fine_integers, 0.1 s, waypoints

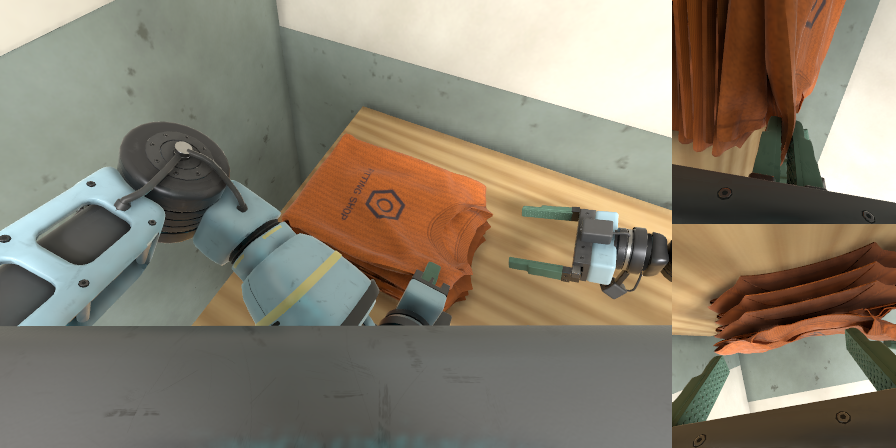R 423 -331 97, 43 79 -43, -88 48 1, 110. L 345 -150 113, 79 -47 -40, 33 -21 92, 7. Base. Head 0 57. Camera 144 0 571, 54 0 -84, 0 -100 0
42306,-33122,9685,-10642,17934,6781,11000,34457,-14958,11306,17793,10013,6720,722,0,0,0,-14,9991

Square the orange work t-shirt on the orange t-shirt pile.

40539,-32403,10238,-10599,17925,6803,11000,34062,-14919,10209,17179,9524,6932,855,-6,8,3,41,9988
